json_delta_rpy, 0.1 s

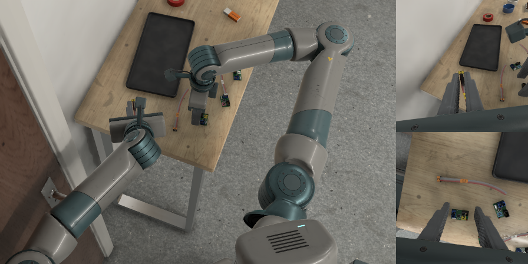R 357 -490 33, 0 0 -100, 18 -98 0, 53. L 502 -374 166, 39 -67 -63, -86 -50 0, 11. Camera 193 192 1313, 10 -44 -89, -94 -34 7

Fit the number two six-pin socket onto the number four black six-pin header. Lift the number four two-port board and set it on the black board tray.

{"right": {"position": {"x": 4.3, "y": -12.4, "z": 7.1}, "rotation": {"roll": 0.0, "pitch": 0.0, "yaw": -6.8}, "grip": 0.42}, "left": {"grip": 0.00}}
